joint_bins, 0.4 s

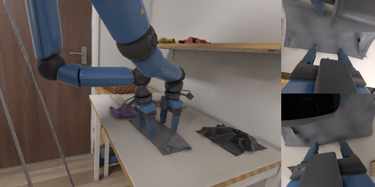R joints -32 39 38 0 -77 -150, 552 84 29, 0 0 -100, -5 100 0, 70. L joints -24 -2 97 -6 -83 28, 444 81 27, 23 2 -97, 7 -100 0, 70. Torso joints 704. Base. Camera 134 -460 336, 43 87 -25, 90 -42 8

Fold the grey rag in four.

127 131 118 128 134 125 189 128 129 125 128 130 128 191 128 128 128 128
